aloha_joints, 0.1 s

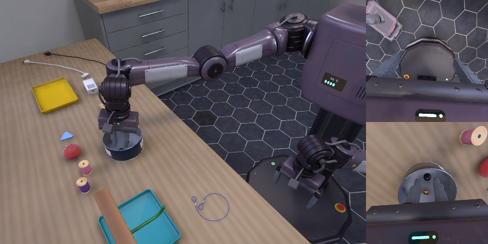R joints 74 23 5 23 -77 -91 6, 672 -420 818, 11 -9 -99, 73 -67 14, 25. L joints -3 6 -39 121 7 -115 33, 332 34 684, 0 0 -100, 0 -100 0, 110. Torso joints 561. Camera 878 123 1401, -49 -55 -68, -74 67 -2
[-0.056, 0.113, -0.683, 2.114, 0.122, -2.001, 0.579, 1.00, 1.296, 0.409, 0.085, 0.394, -1.342, -1.582, 0.104, 0.23, 0.561]

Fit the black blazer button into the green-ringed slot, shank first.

[-0.056, 0.113, -0.683, 2.115, 0.122, -2.001, 0.579, 1.00, 1.247, 0.416, 0.036, 0.421, -1.260, -1.514, 0.039, 0.23, 0.562]
